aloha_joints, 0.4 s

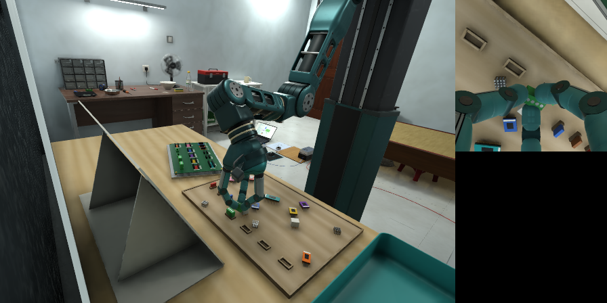R joints -17 20 83 41 -102 93, 449 186 76, 1 0 -100, 38 -92 0, 9, tips 0 -12 151, 11 7 151, -12 7 152. Torso joints 761. Base. Camera 681 582 400, -40 -83 -39, -91 41 7
[-0.295, 0.343, 1.442, 0.714, -1.785, 1.627, 0.06, 0.000, -0.012, 0.151, 0.011, 0.007, 0.151, -0.012, 0.007, 0.152, 0.761, 0.000, 0.000, 0.000]

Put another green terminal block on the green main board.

[-0.140, 0.488, 1.279, 0.529, -1.957, 0.913, 0.00, 0.000, 0.000, 0.144, -0.007, -0.004, 0.139, 0.008, -0.004, 0.140, 0.761, 0.000, 0.000, 0.000]
